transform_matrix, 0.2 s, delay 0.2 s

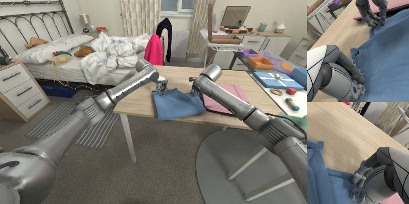R 818 -146 779, 2 6 -100, 100 0 2, 9, tips 17 39 134, 25 64 135, 7 64 135, -11 59 131. L 785 66 781, -1 -4 -100, -74 67 -2, 1, tips 17 -43 134, 25 -60 135, 7 -61 135, -11 -56 132. Base. Camera 140 14 1254, 75 13 -65, 16 -99 0
right matrix: -0.002 1.000 0.017 0.818 0.998 0.001 0.055 -0.146 0.055 0.017 -0.998 0.779; gripper: 0.009; thumb: 0.017 0.039 0.134; index: 0.025 0.064 0.135; middle: 0.007 0.064 0.135; ring: -0.011 0.059 0.131
left matrix: -0.669 -0.744 -0.011 0.785 -0.743 0.668 -0.043 0.066 0.039 -0.021 -0.999 0.781; gripper: 0.001; thumb: 0.017 -0.043 0.134; index: 0.025 -0.060 0.135; middle: 0.007 -0.061 0.135; ring: -0.011 -0.056 0.132
base: 0.000 0.000 0.000

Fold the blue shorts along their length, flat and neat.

right matrix: -0.002 1.000 0.017 0.818 0.998 0.001 0.055 -0.146 0.055 0.017 -0.998 0.777; gripper: 0.011; thumb: 0.016 0.038 0.134; middle: 0.007 0.063 0.135
left matrix: -0.674 -0.739 -0.009 0.788 -0.738 0.674 -0.042 0.066 0.038 -0.022 -0.999 0.780; gripper: 0.003; thumb: 0.017 -0.041 0.134; index: 0.024 -0.061 0.135; middle: 0.007 -0.062 0.135
